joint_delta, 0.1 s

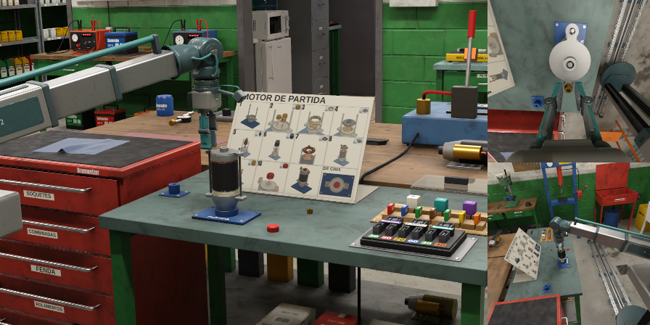R joints -65 100 145 144 0 -100 59, 361 669 1073, 0 0 -100, 10 -100 0, 21. Torso joints 676. Base. Camera 1421 -1046 1480, -48 85 -22, 88 48 -3

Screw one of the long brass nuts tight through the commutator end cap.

R500500500500500501145501 B500500500
